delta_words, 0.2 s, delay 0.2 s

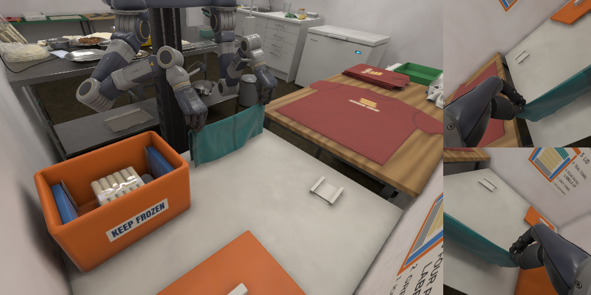R -61 424 635, 2 100 -2, 65 -3 -76, 0, tips 16 37 125, 24 48 125, 6 47 124, -10 43 56, -22 42 51. L 194 424 855, 2 100 -2, -65 3 76, 0, tips 15 -38 125, 27 -48 125, 7 -52 126, -10 -43 56, -22 -42 51. Base. Camera 597, 3 62 78, 100 -5 0

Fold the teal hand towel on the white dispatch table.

R right 3 down 14 near 2 tipaway 0 open 1t503530485i495485493m499488492r500500500l500500500 L right 5 down 15 near 3 tipaway 1 cw 1 tipleft 1t504466483i492514493m497515491r500500500l500500500 B500500500
